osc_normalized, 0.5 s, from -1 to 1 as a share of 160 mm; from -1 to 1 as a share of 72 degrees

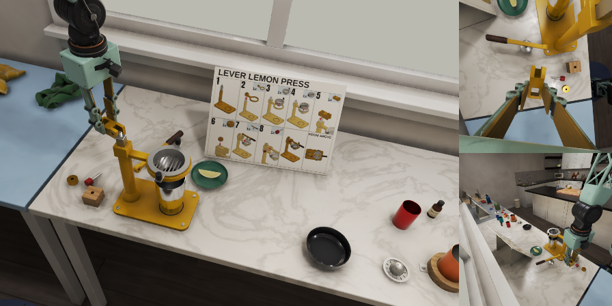R 573 -278 168, 1 0 -100, -95 32 -1, 35. Base. Camera -138 -768 879, 70 11 -71, 23 -97 8

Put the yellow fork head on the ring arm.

[-0.307, -0.304, 0.532, -0.004, -0.002, 0.103, 1.00, 0.000, 0.000, 0.000]
